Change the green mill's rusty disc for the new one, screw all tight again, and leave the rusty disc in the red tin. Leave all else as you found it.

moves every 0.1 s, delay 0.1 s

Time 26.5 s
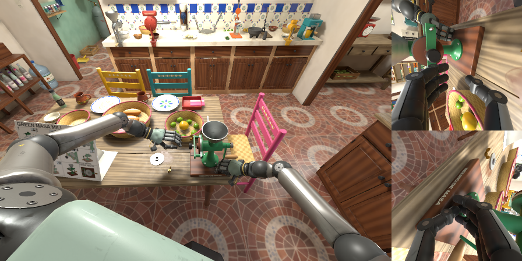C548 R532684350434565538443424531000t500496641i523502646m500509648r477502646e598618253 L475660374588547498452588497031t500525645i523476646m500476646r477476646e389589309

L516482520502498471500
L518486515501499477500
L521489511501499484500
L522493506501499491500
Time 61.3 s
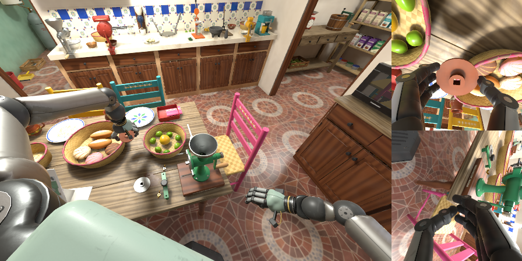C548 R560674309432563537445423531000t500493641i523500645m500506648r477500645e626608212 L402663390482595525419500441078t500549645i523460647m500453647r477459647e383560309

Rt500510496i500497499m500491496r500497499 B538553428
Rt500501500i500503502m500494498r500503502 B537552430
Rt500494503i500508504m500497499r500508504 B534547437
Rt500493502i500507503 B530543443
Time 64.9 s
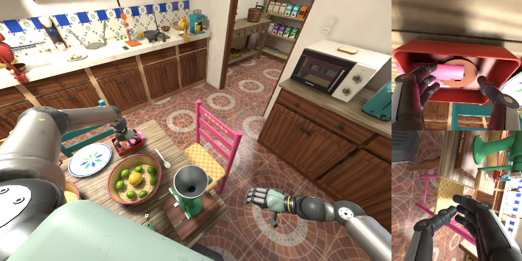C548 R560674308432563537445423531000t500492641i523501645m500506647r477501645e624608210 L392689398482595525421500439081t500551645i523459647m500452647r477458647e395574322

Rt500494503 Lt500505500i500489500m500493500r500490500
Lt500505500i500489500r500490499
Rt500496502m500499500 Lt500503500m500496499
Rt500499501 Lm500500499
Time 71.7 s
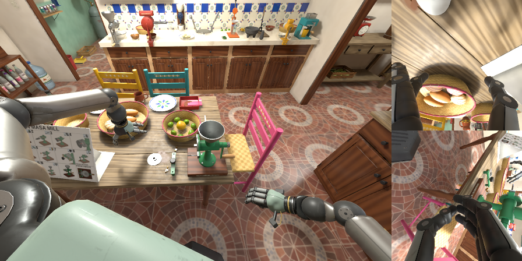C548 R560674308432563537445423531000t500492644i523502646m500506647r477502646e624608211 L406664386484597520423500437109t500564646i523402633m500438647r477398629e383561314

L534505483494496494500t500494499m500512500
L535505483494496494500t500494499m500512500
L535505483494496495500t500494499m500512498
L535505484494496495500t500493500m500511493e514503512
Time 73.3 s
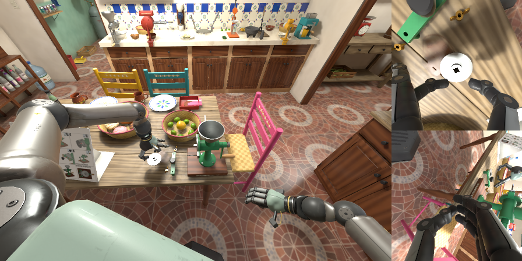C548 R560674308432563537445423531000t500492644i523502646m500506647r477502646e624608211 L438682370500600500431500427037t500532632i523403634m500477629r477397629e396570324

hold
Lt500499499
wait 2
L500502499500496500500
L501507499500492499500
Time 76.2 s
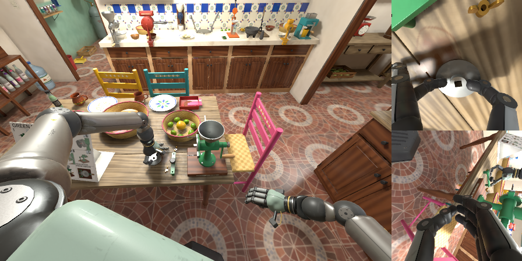C548 R560674308432563537445422531000t500492644i523502646m500506647r477502646e624608211 L439695371500600500449500414032t500526628i523403634m500476630r477397629e401577325

Lm500504501
Lm500504501
Lm500504501
Lm500504501
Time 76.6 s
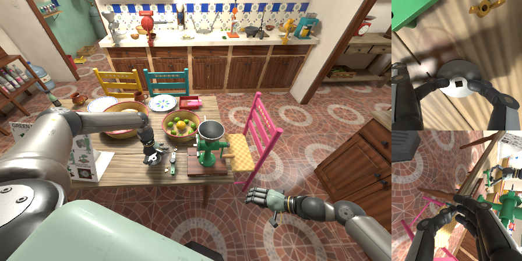C548 R560674308432563537445422531000t500492644i523502646m500506647r477502646e623608211 L439695371500600500449500414029t500528628i523403634m500481630r477397629e401577325

Lm500504501
Lt500498500m500501500
Lt500490497i500497497m500511494r500502502
Lt500483493i500499499m500522486r500505505
Lt500479490i500503502m500528479r500508507
L499502498t500481491i500504503m500528480r500507506
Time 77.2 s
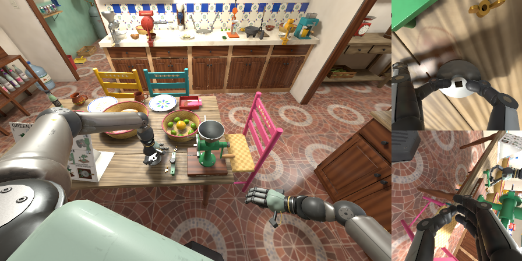C548 R560674308432563537445422531000t500492644i523502646m500506647r477502646e624608211 L439695371500600500449500414024t500525628i523404635m500483629r477400631e401577325

Lt500480491i500504503m500530480r500506505
Li500503502r500507505
L499502498t500481490i500503502m500530479
hold
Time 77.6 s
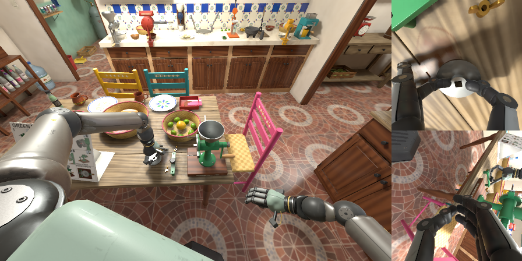C548 R560674308432563537445422531000t500492644i523502646m500506647r477502646e623608211 L439695371501600501449501414023t500524628i523409638m500483630r477408638e401577325

Lr500504503
hold
hold
R496499504 L499499498i500502501r500502501
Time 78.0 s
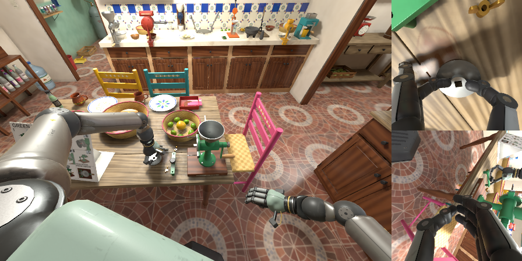C548 R560674308432563537445422531000t500492644i523502646m500506647r477502646e623608211 L439695371501600501449501414023t500524628i523410639m500483630r477409639e400577325

R491499511 L499495498
R483499520 L499486498
R477499527 L500475499
R472499534500500499500 L502465499501501499500
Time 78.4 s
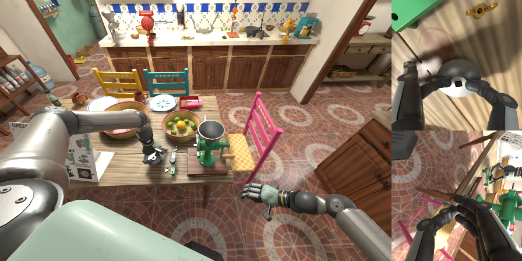C548 R555673315432563537445422531000t500492644i523502646m500506647r477502646e621611215 L439691370500600500449501414023t500524628i523416643m500483631r477415642e399576324

R469499538 L504460498502503496500
R467499541 L507462497505505492500
R467499540 L511470496509508488500
R468499539500500499500 L515479494512512484500
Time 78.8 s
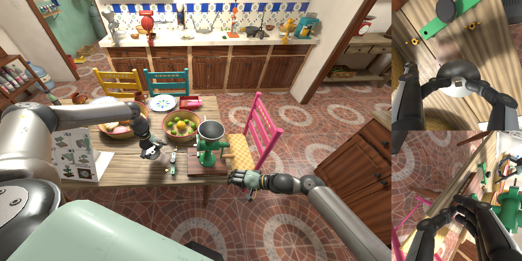C548 R542674332432564537445423531000t500492644i523502646m500506647r477502646e612616232 L441676370509599506444510418023t500524628i523416643m500483631r477416643e391569320

R472502535 L518486493514515481500
R478506528 L520488494516515479500
R484511521 L520488495516515478500
R491514513 L520487494517515478500
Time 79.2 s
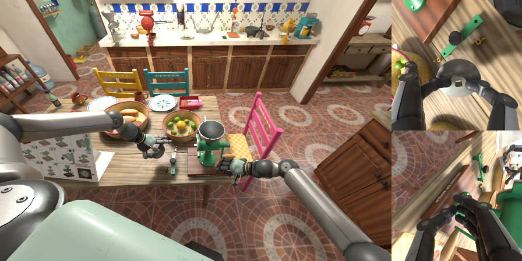C548 R531676346433564536444423531000t500492644i523502646m500506647r477502646e602618248 L450670368539590522436543436023t500524629i523416643m500483631r477416643e378566307

R496515507 L521488494517516478500
R499512503 L521488495517516478500
R499507501 L520489496517515478500
R499504500 L520490496517515478500
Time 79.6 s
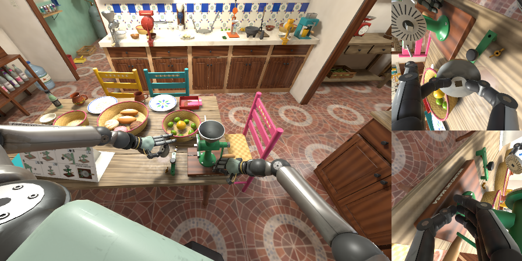C548 R529681350433564537444423531000t500492644i523502646m500506647r477502646e597618253 L459664367570566528444575465023t500524629i523416643m500483631r477416643e373566300

R500501498500499500500 L521490496517515479500e512518512
L521489496517515479500
L522489497516515479500
L522491496516515479500
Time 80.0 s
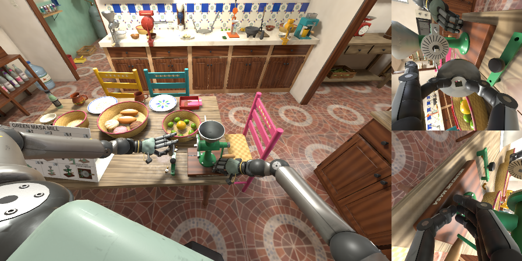C548 R528682350432564536444423531000t500492644i523502646m500506647r477502646e596618254 L468660366592533522467594496023t500524629i523417643m500484631r477416643e377573303

R501499499 L523490496515514480500
L526492496513512484500
L528493497510509488500
L528495499506505493500
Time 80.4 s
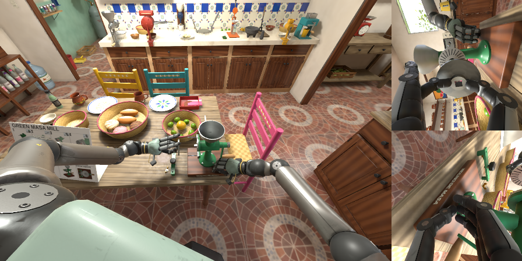C548 R529683350432564536444423531000t500492644i523502646m500506647r477502646e596618253 L479656364600504507494598520023t500524629i523417643m500484631r477416643e388589308

L527496500
L521497499501500499500
L513498499
hold
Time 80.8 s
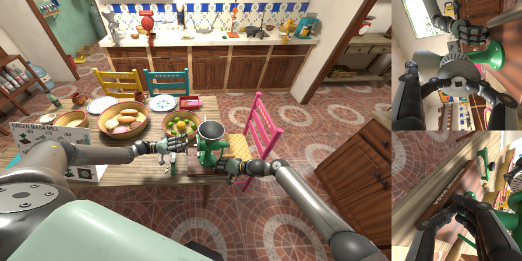C548 R528682350432564536444423531000t500492644i523502646m500506647r477502646e596618254 L488655364600500504500597524023t500524629i523417643m500484631r477416643e394594311

L502498499
hold
hold
R500501499
R500503499
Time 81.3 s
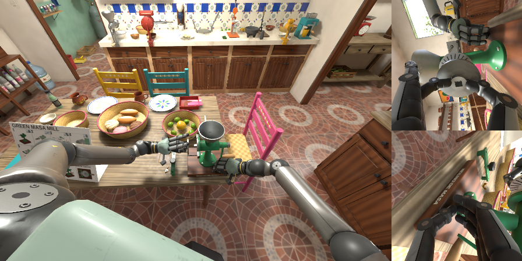C548 R528683350432564536444423531000t500492644i523502646m500506647r477502646e596618254 L489655364600500504500597524023t500524629i523417643m500484631r477416643e394594311

R500505498
R501506498
R501507498t500508497i500496498m500492497r500497498
R500506498t500514493i500492496m500487494r500493496
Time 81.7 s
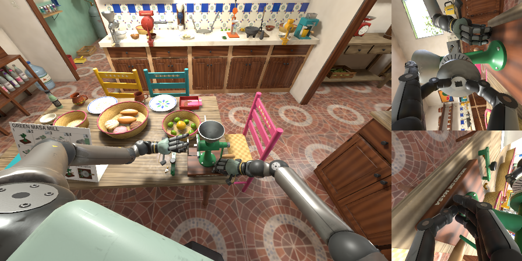C548 R528684350432564536444423531000t500494643i523502646m500507648r477502646e595619254 L489655365600500504499597524023t500524629i523417643m500484631r477416643e394594311

Rt500513492i500492496r500492496
R499505499t500506496i500498499m500490496r500498499
R499505499t500498500i500504502m500493497r500504502
Rt500495501i500507503m500495498r500507503
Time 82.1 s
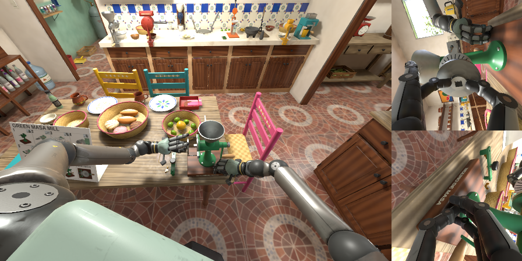C548 R529685351433565536443424531000t500498642i523496643m500509648r477496643e595618255 L489655365600500504499597524023t500524629i523417643m500484631r477416643e394595311

Rt500495501
hold
Lm500530477
L503498499
L505498499
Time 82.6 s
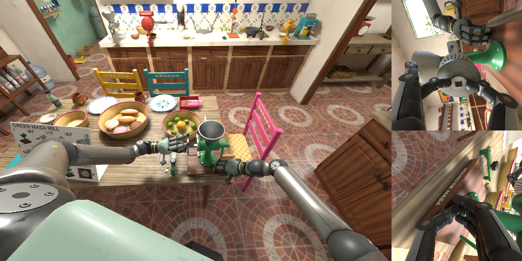C548 R529684351433565536443424531000t500495642i523502646m500509648r477502645e595618255 L489655365600500504499597524023t500524629i523417643m500484631r477416643e395595312

L506498499499500499500
L506498500
L506498500
L507497500
